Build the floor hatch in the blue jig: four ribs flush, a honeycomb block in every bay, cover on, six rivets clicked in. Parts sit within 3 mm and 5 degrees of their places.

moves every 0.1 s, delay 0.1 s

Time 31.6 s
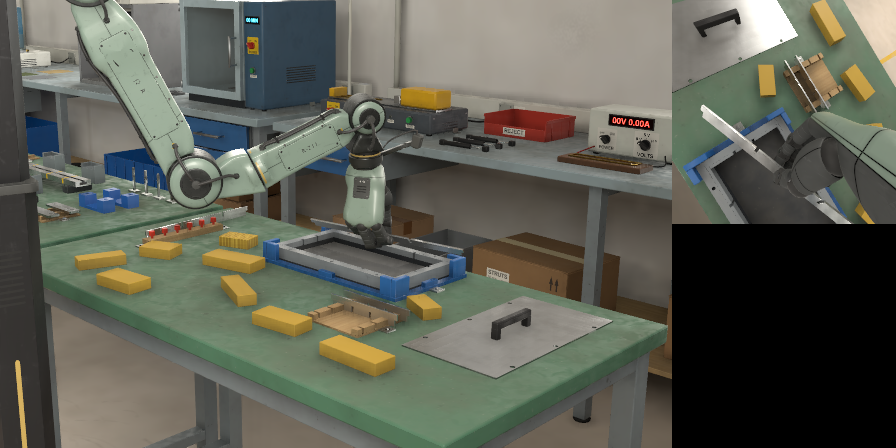C515 R527632723524573564475569432000t519547648i530565650m509563649r487552567e437597692

R509499512497472500500
R507499512496472499500
R505499512495473499500
R503499513494473499500
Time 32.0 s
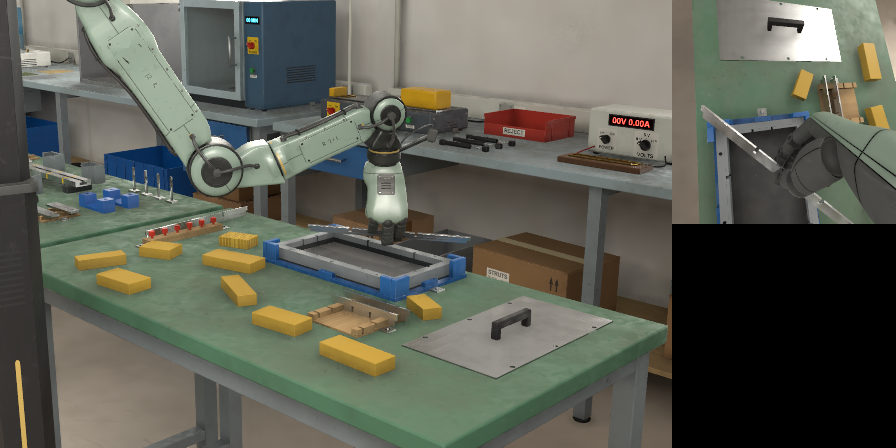C515 R529632728495576564507565424000t519547648i530565650m509563649r487552567e445592695

R503498513494472498500
R503498513495472497500
R502499513495472497500
R501499512495473496500
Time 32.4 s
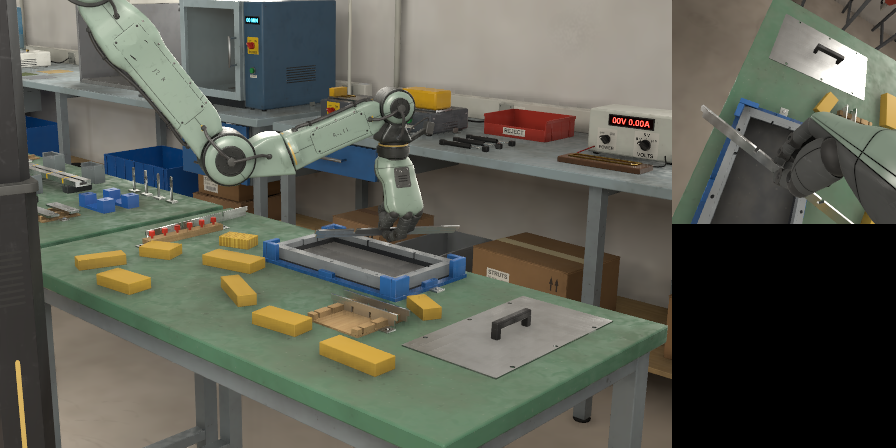C515 R530632733471582550540558429000t519547648i530565650m509563649r487552567e450588700

R498499512495473494500
R495499511495473493500
R493499511495473493500
R492499510496474492500
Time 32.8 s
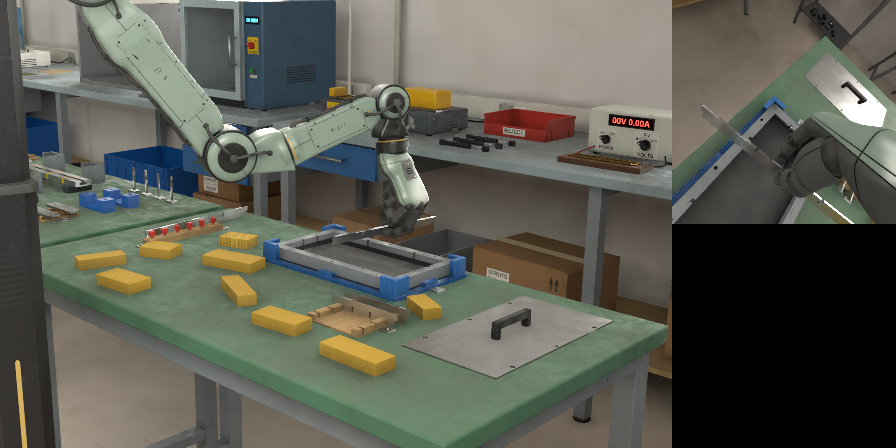C515 R529632737461588529570548448000t519547648i530565650m509563649r487552567e449588704

R492499509497474491500
R491500509498474491500
R491499509498473491500
R490499508499473490500
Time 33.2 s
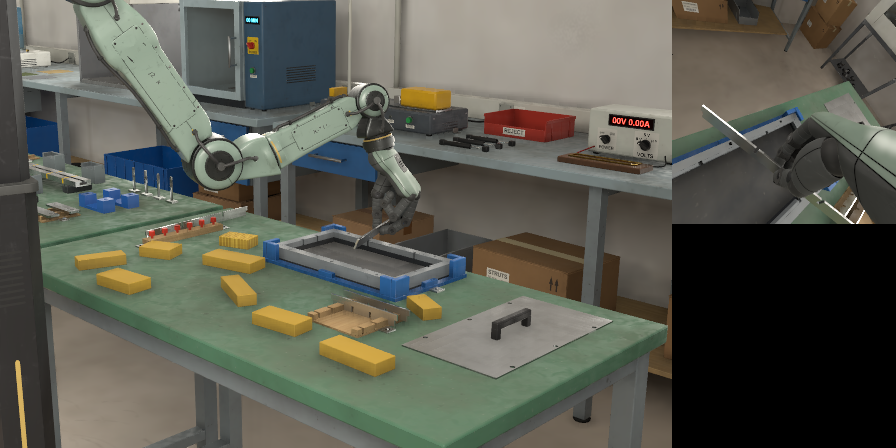C515 R526632741466594508591535479000t519547648i530565650m509563649r487552567e441592704

R488500507501474489500
R486500505502475489500
R485500504503475489500
R485500503504474489500
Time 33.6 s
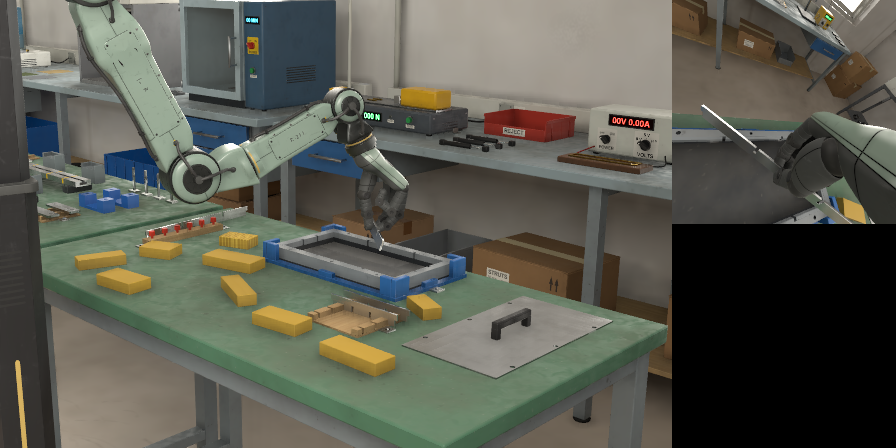C515 R521632743481598496597520517000t519547648i530565650m509563649r487552567e431598701

R486500503505474490500
R486501503506475491500
R487508502506476491500
R489515501506479492500
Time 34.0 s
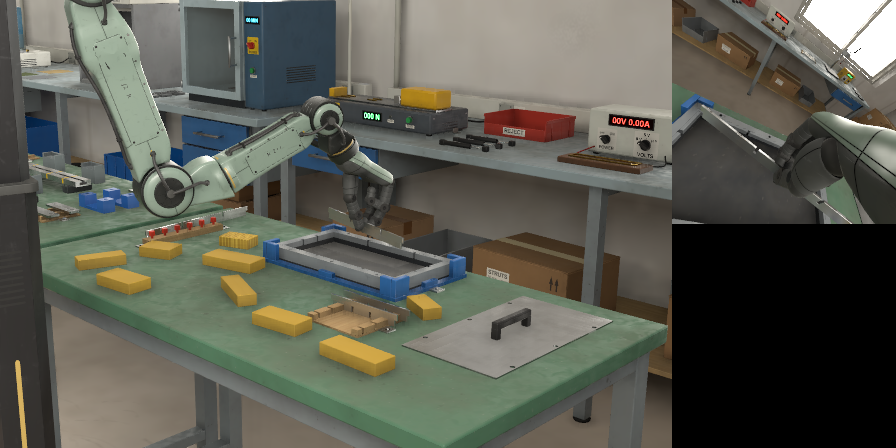C515 R516632745498600499584502554000t519547648i530565650m509563649r487552567e419603694

R493519500504487496500
R498520500502495499500
R500516501
R500510500
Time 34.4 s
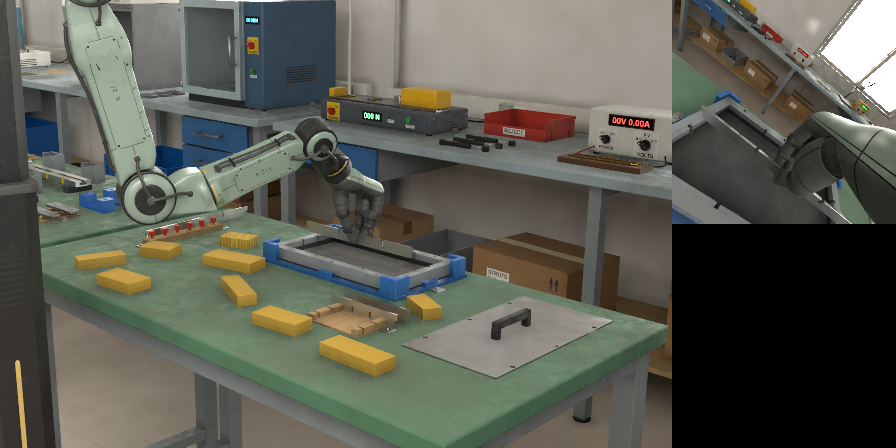C515 R513640746505600505570493571000t519547648i530565650m509563649r487552567e413604690

R500504500
R500502500
hold
R500500500
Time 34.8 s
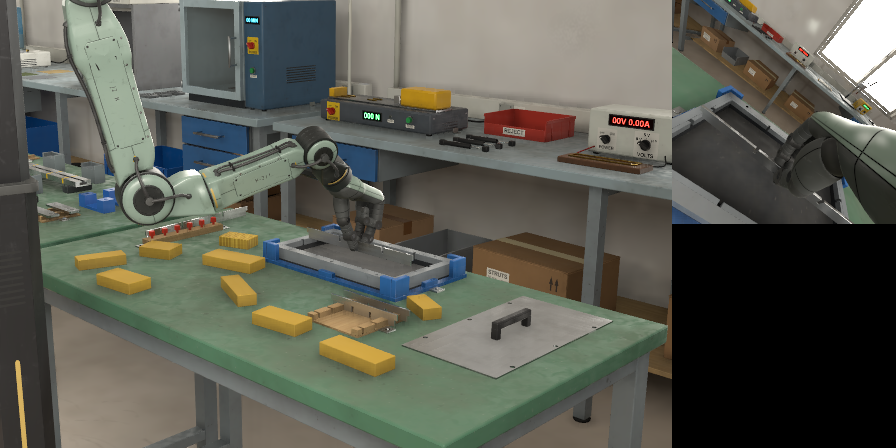C515 R513643746505600505570493571000t519547648i530565650m509563649r487552567e413605690

hold
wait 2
R499500500500499500500
R499500499501498500500
R499501499501497501500
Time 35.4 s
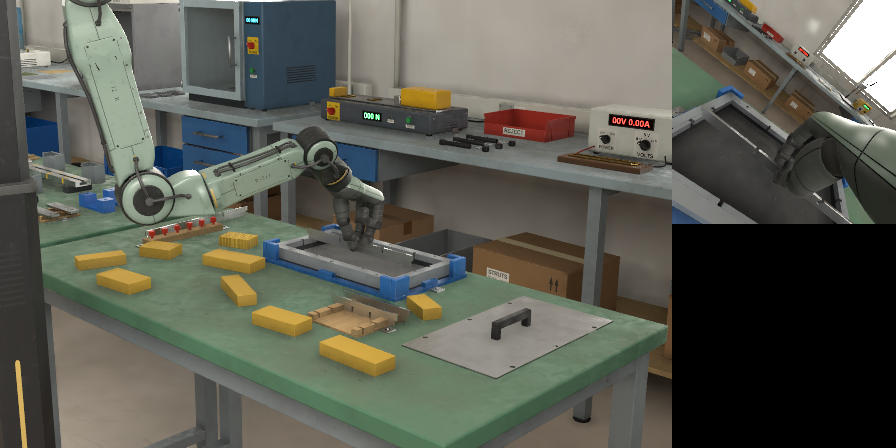C515 R513643746505600505570493571000t519547648i530565650m509563649r487552567e413605690

R499501499501496501500
R499502498501496501500
R499504498501497501500
R499505499501497501500
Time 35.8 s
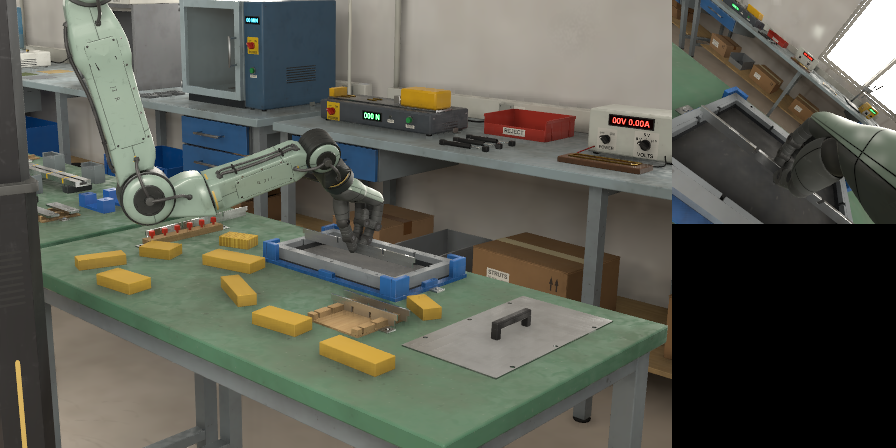C515 R512643745504600507566492574000t519547648i530565650m509563649r487552567e413604689

R499505500
R500505500
R500505500
R500505500
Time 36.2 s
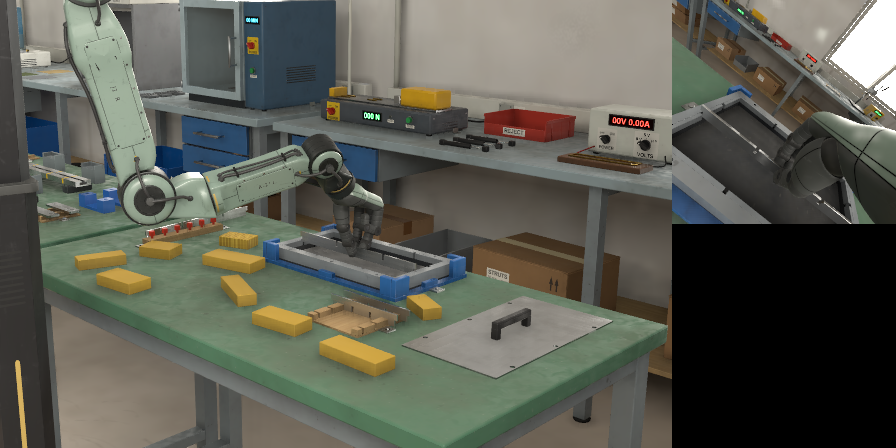C515 R512646745503600508564492576000t519546648i530565649m509563649r487552567e414604689

R500505500
R500505500
R500505500
R499505500
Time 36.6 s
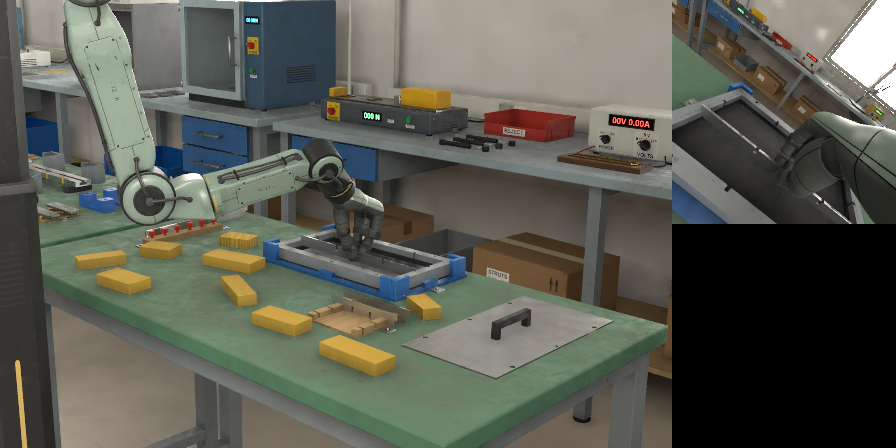C515 R512648745502600508564492576000t519546648i530565650m509563649r487552567e414604689

R499505500
R499506500
R500504500
hold
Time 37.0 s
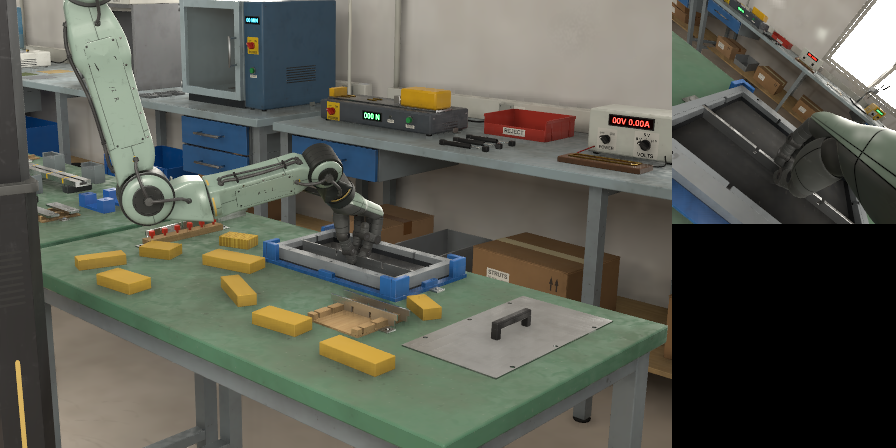C515 R512650745503600508564492576000t519546648i530565649m509563649r487552567e413604689

hold
Rt500510497i500495498m499494497
Rt500502500i500499500m500499500
R499501500t500499500i500501500m500501500
hold
R500499500t500500499i500501500m500501500
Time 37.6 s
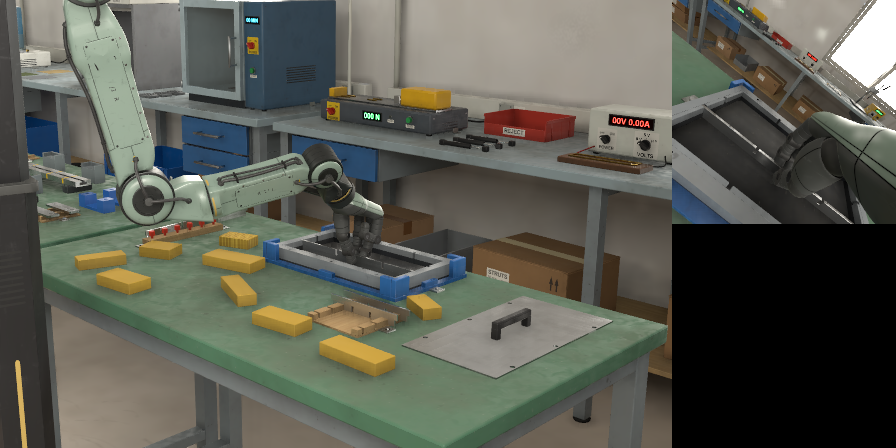C515 R512650745503600508564492576001t519545649i530566650m509564649r487552567e413604689

R500495500t500499500i500501500
R500483500t500496500i499504500m500504500
R497471502500499500500t500492500i500508500m500510500r500498505
R486467514499493501500t500490500i500511500m500513500r500497507
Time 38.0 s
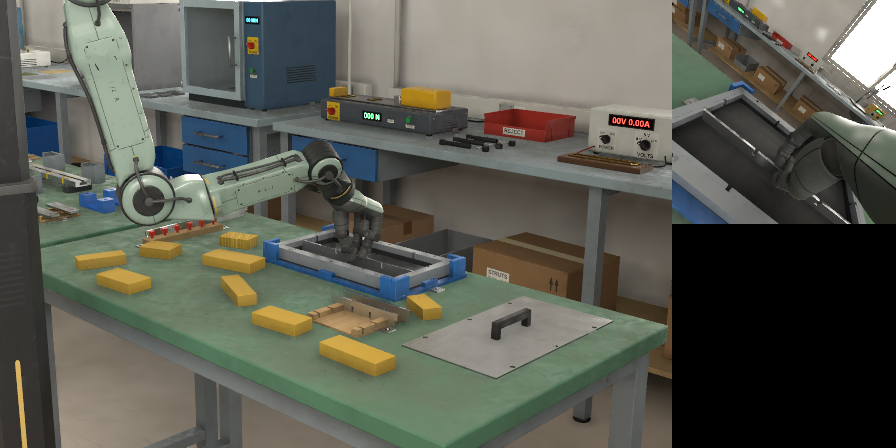C515 R512647745503600508564492576005t519543649i530568650m509566649r487552567e413604689

R473470527497487502500i501508500r500498509
R463482536496483502500r500499507
R456494542495480502500r500500505
R453500544495478503500
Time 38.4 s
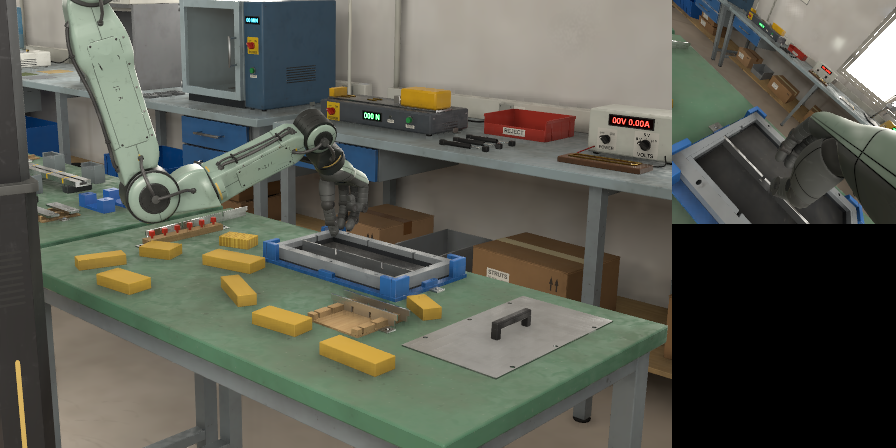C515 R502635755500600504551496586025t519534649i530578650m509579649r487549577e414604692

R453500544495478503500
R454500544495478502500r500500501
R454500544495478501500
R453501545496478501500
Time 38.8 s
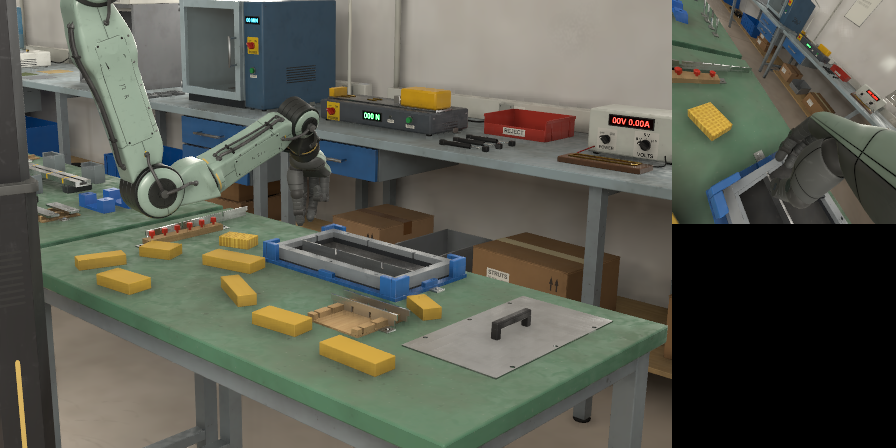C515 R481635774498600495520505598026t519533649i530578650m509579649r487549579e415603698

R452500545496478501500
R452501544495478500500
R452500544495478499500
R452500544496478499500
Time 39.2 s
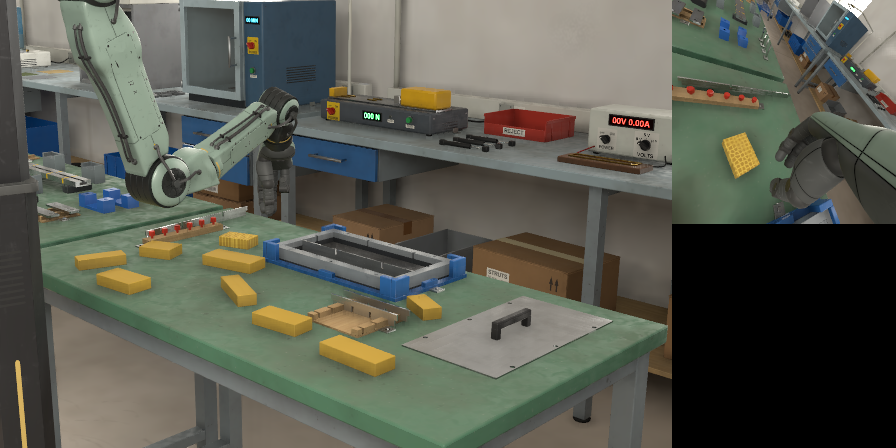C515 R461635793501599487488513598026t519533649i530578650m509579649r487549580e416601709

R452500544496478499500
R452501544496478499500
R452500544496479498500
R452500544497479498500
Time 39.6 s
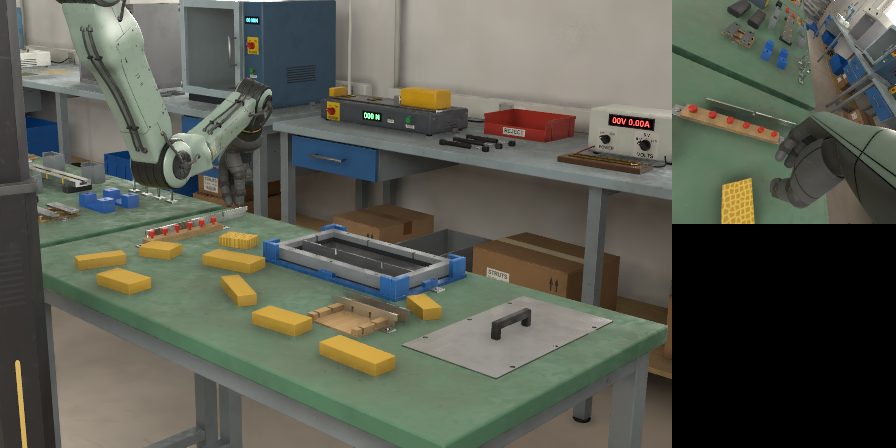C515 R440635812509598481457521588026t519533649i530578650m509579649r487549580e415595725

R453502542497479497500
R458510537498481497500
R465518531499484498500
R480522518499491499500
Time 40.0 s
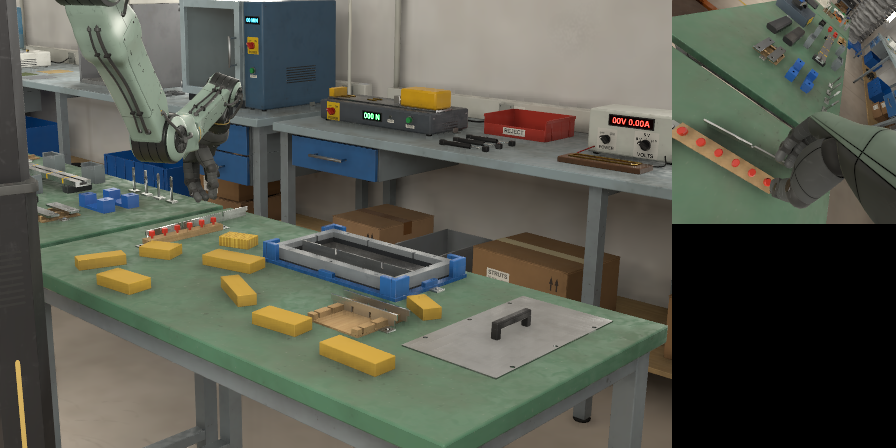C515 R421637830520596479433529569026t519533649i530578650m509579649r487549580e411586743

R494521506
R500515500
R501508499
hold
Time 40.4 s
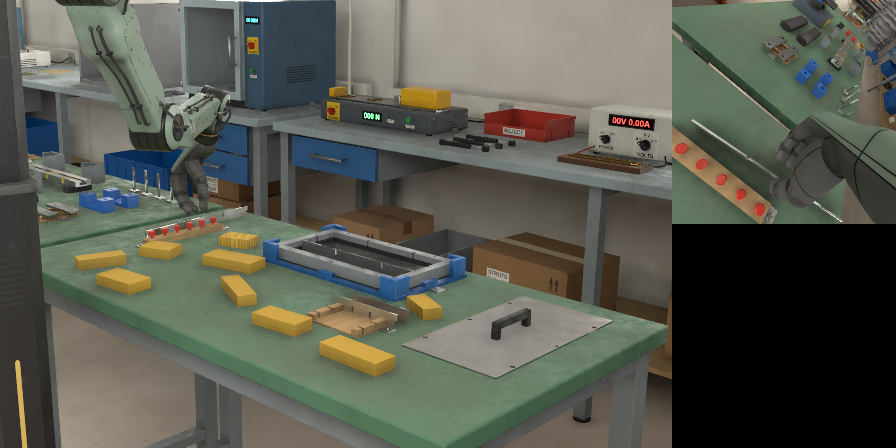C515 R416645835522595479428531563026t519533649i530579650m509579649r487549580e409582748

hold
R500500500
hold
hold
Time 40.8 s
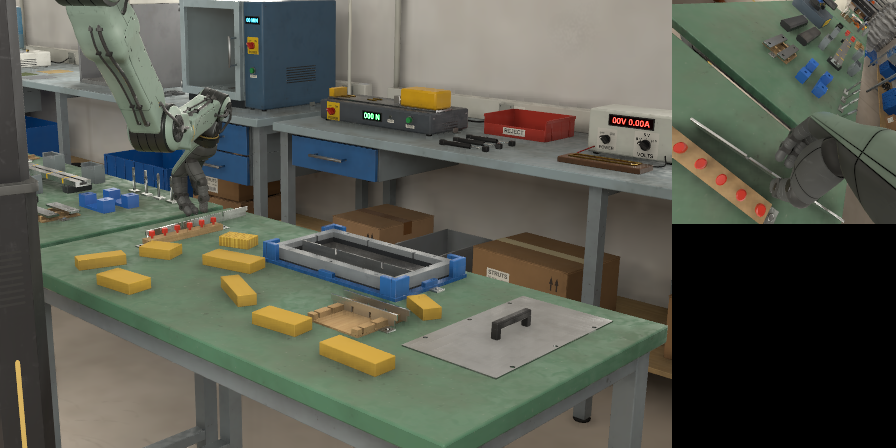C515 R416646835522595480428530563026t519533649i530579650m509579649r487549580e409582747

R501494500
R503489502500499500500
R509491509
R514497514501499500500
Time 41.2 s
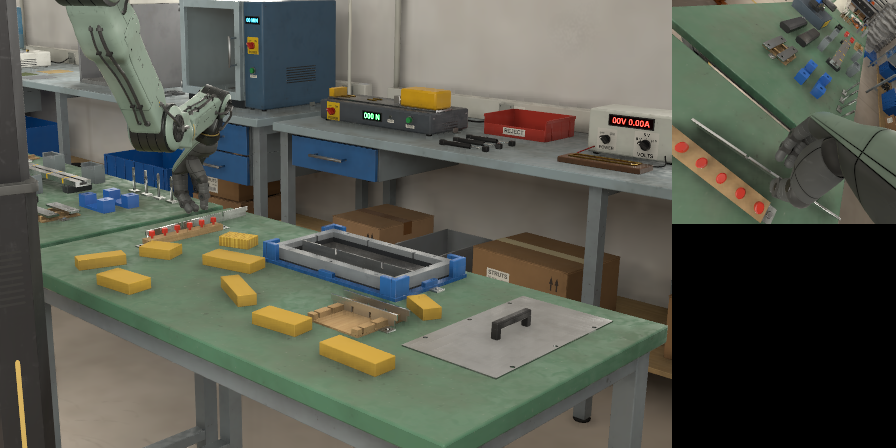C515 R417644835522595480428530563026t519533649i530579650m509579649r487549580e409582748

R511503510
R505507504
R501507501500500500500
R500505500
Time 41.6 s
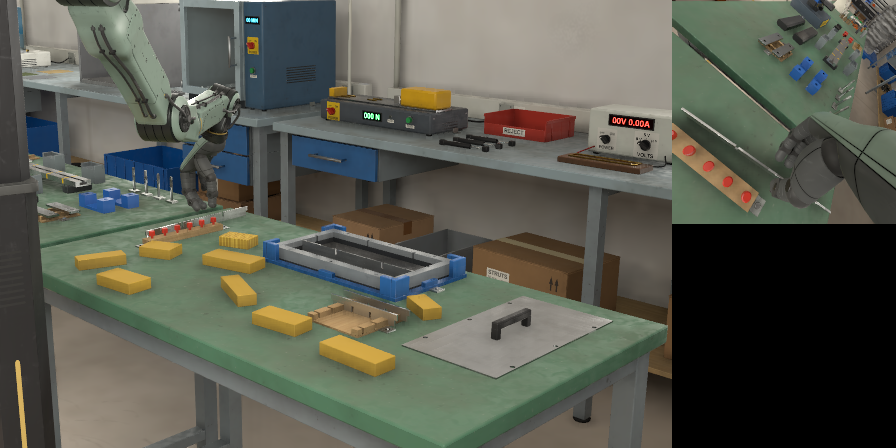C515 R421645839522596481427529562026t519533649i530579650m509579649r487549580e412578752

hold
R500501500
hold
hold
